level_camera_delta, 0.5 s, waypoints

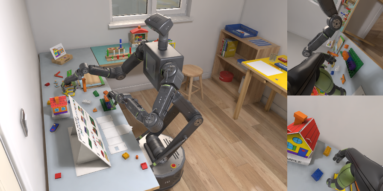R -535 1011 1535, -13 99 -2, -99 -14 -9, 58, tips 15 11 124, 23 84 126, 6 83 126, -10 40 66, -22 39 59. L -200 1003 1384, -53 83 19, 23 35 -91, 87, tips 15 4 124, 23 -97 126, 7 -98 125, -10 -40 66, -22 -39 60. Base. Camera 1109, 2 56 83, 100 -3 0

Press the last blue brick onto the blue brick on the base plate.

R505546481500530484501t500499501i500500500m500500500r500500499l500500500 L523493433490496505501t500500500i500500500m500500500r500500500l500500500 B500500500
